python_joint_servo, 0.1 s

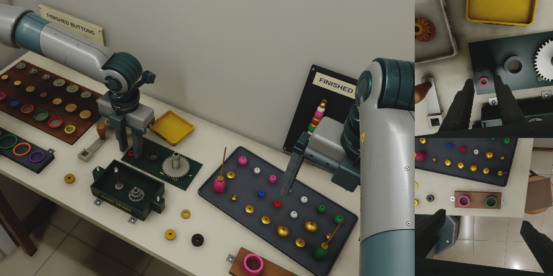R joints 143 58 -115 86 -64 113 -153, 523 -474 292, 0 0 -100, 0 -100 0, 128. L joints 109 17 -104 97 107 -80 83, 581 15 28, 0 0 -100, 12 -99 0, 34. Torso joints 559. Camera 136 -456 822, 57 32 -76, 55 -83 7
right.servo_j([2.497, 1.005, -2.005, 1.494, -1.123, 1.971, -2.668])
right.gripper.move(0.128)
left.servo_j([1.899, 0.292, -1.822, 1.693, 1.869, -1.389, 1.455])
left.gripper.move(0.034)
torso.move(0.559)

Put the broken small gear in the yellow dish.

left.servo_j([1.935, 0.282, -1.791, 1.686, 1.909, -1.426, 1.461])
